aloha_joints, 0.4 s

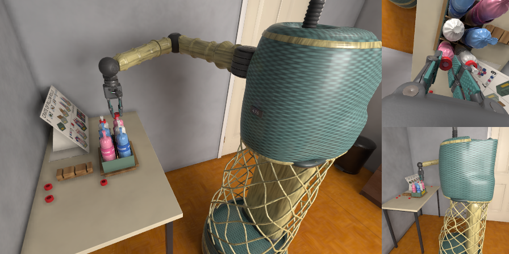R joints 94 82 80 111 88 84 -55, 612 -530 239, 1 0 -100, 100 -9 1, 25. Torso joints 735. Base. Camera 743 433 737, -44 -72 -54, -87 49 5
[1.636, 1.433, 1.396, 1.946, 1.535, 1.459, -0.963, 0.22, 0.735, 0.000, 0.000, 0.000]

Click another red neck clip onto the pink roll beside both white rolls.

[1.610, 1.426, 1.364, 1.939, 1.511, 1.405, -0.960, 0.14, 0.735, 0.000, 0.000, 0.000]
